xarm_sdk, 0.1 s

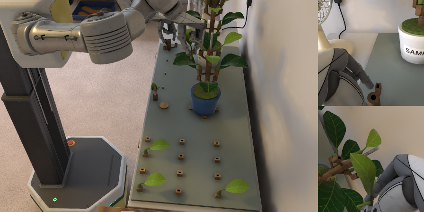R 598 -148 362, 8 -30 -95, 94 34 -3, 0, tips 16 37 134, 18 59 135, 7 49 67, -11 47 60. L 521 397 73, 19 -42 -89, -91 -42 0, 23, tips 14 -23 134, 16 -78 135, 7 -47 80, -11 -44 71. Base. Camera 509 -1104 998, -2 73 -68, 100 2 -1
right.set_servo_cartesian([597.8, -147.8, 361.7, -178.3, 17.9, 110.1])
right.set_gripper_position(3)
right.move_thumb(16.4, 37.4, 133.7)
right.move_index(17.9, 59.5, 135.5)
right.move_middle(7.3, 48.6, 67.3)
right.move_ring(-10.7, 46.9, 60.0)
left.set_servo_cartesian([520.8, 397.5, 72.8, 180.0, -27.4, -65.1])
left.set_gripper_position(192)
left.move_thumb(14.1, -23.1, 133.9)
left.move_index(16.5, -78.5, 135.4)
left.move_middle(6.9, -46.9, 79.9)
left.move_ring(-10.9, -43.7, 71.4)
base.move(0.0, 0.0, 0.0)

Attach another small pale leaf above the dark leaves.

right.set_servo_cartesian([620.4, -83.8, 365.7, -178.3, 15.7, 133.1])
right.set_gripper_position(0)
right.move_thumb(17.3, 45.7, 131.2)
right.move_index(19.2, 50.9, 132.5)
right.move_middle(7.3, 48.6, 67.1)
left.set_servo_cartesian([521.0, 397.3, 72.8, 179.9, -27.4, -65.1])
left.move_thumb(14.0, -22.6, 133.9)
left.move_index(16.2, -78.6, 135.2)
left.move_middle(6.8, -47.1, 79.2)
left.move_ring(-10.9, -43.7, 71.5)
